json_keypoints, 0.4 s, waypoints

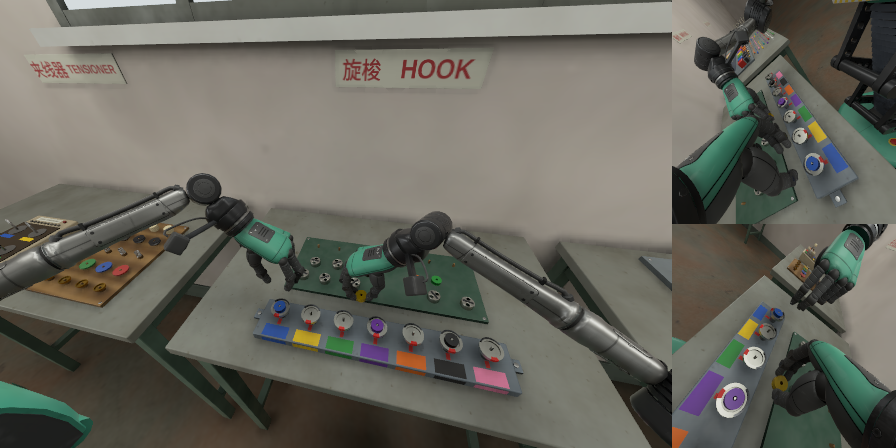R 437 38 81, 0 0 -100, 7 100 0, 18, tips 15 30 124, 24 63 125, 6 63 125, -10 42 56, -22 42 51. L 400 211 131, 1 0 -100, 1 100 0, 33, tips 15 -23 124, 24 -71 126, 6 -70 126, -10 -40 66, -22 -39 59. Base. Camera 127 19 524, 76 18 -62, 21 -98 -2
{"right": {"points": [437.7, 38.3, 200.5, 435.9, 19.0, 80.6, 438.7, 56.7, 80.5], "thumb": [15.1, 30.3, 124.1], "index": [23.7, 62.6, 125.2], "middle": [6.3, 63.5, 125.2], "ring": [-10.1, 42.1, 56.2], "little": [-22.0, 42.3, 50.9]}, "left": {"points": [399.6, 210.5, 251.2, 400.6, 237.0, 131.2, 400.2, 184.2, 131.1], "thumb": [15.1, -23.0, 124.3], "index": [24.1, -71.1, 125.7], "middle": [5.8, -70.4, 125.5], "ring": [-10.1, -40.2, 65.7], "little": [-21.6, -38.8, 59.3]}, "base": [0.0, 0.0, 0.000]}

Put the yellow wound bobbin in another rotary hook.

{"right": {"points": [393.2, 123.7, 202.4, 394.2, 113.0, 82.4, 390.2, 135.4, 82.5], "thumb": [16.3, 41.3, 121.1], "index": [22.7, 56.7, 124.0], "middle": [6.1, 57.2, 123.0], "ring": [-10.5, 41.6, 56.8], "little": [-21.7, 42.4, 50.7]}, "left": {"points": [404.7, 283.9, 268.9, 403.9, 310.6, 149.0, 407.5, 258.0, 148.8], "thumb": [15.2, -22.6, 124.4], "index": [24.0, -71.1, 125.7], "middle": [5.8, -70.5, 125.5], "ring": [-10.2, -40.2, 65.6], "little": [-21.1, -39.2, 59.1]}, "base": [0.0, -0.1, 0.000]}
